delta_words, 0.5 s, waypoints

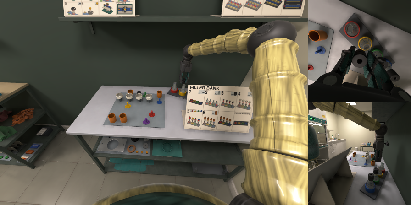R 247 473 854, -1 100 -1, 100 1 2, 34. Base. Head -13 40. Camera 645, 0 64 76, 100 0 0

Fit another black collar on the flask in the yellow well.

R right 20 down 16 away 20 tipaway 1 close 7 B500500500
